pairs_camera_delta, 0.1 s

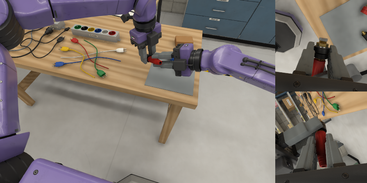R 69 -113 543, -83 -13 55, 21 83 51, 21. L 39 -129 572, 13 59 79, 80 -53 27, 28. Camera 577, 0 -58 -81

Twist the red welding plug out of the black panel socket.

R: position x=+0 y=-1 z=+0 rotation rx=+4.0 ry=+2.6 rz=-5.9 grip=-21 | L: position x=+1 y=+2 z=-2 rotation rx=-0.7 ry=+0.0 rz=+0.5 grip=-28
